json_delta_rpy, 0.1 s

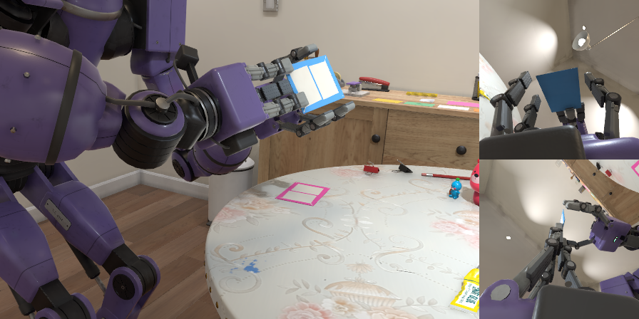R 591 -45 982, 22 97 13, -84 26 -48, 0. L 607 53 982, 81 -36 46, -50 0 87, 96. Camera 876 -670 1061, -48 83 -27, 86 51 3

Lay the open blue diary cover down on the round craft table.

{"right": {"position": {"x": 0.8, "y": -1.1, "z": -0.2}, "rotation": {"roll": -1.2, "pitch": -0.8, "yaw": 0.0}}, "left": {"position": {"x": -2.8, "y": 1.5, "z": -1.0}}}
